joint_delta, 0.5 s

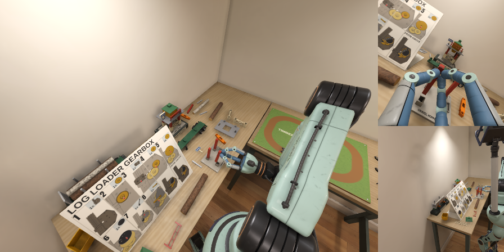R joints 67 56 135 78 92 -105, 283 -135 127, 82 57 -2, 57 -82 0, 3, tips 0 -11 145, 7 5 143, -7 5 143. Torso joints 289. Base. Camera 41 174 719, 59 -31 -74, -46 -89 0

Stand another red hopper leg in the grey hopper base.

R512501501500470507497t500505498i498498498m502498498 B500500500
